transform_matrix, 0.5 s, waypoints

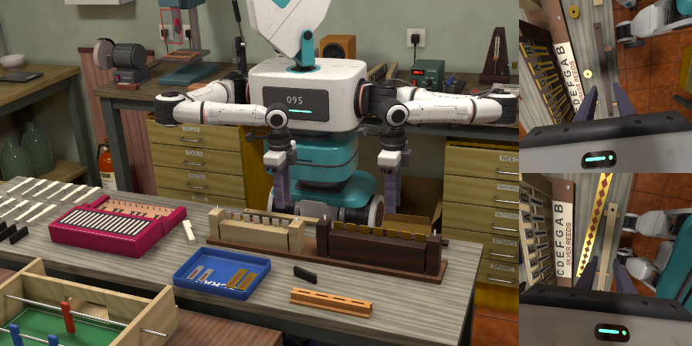R 274 0 66, 0 0 -100, -100 -1 0, 37. L 283 321 103, 1 1 -100, -100 0 -1, 39. Base. Camera 1779 690 906, -81 -41 -41, -42 91 -8
right matrix: 0.005 -1.000 0.000 0.274 -1.000 -0.005 0.001 0.000 -0.001 0.000 -1.000 0.066; gripper: 0.037
left matrix: 0.002 -1.000 0.007 0.283 -1.000 -0.002 0.010 0.321 -0.010 -0.007 -1.000 0.103; gripper: 0.039
base: 0.000 0.000 0.000

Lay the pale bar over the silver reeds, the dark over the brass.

right matrix: 0.005 -1.000 0.000 0.274 -1.000 -0.005 0.001 0.000 -0.001 0.000 -1.000 0.023
left matrix: 0.002 -1.000 0.008 0.283 -1.000 -0.002 0.004 0.316 -0.004 -0.008 -1.000 0.042
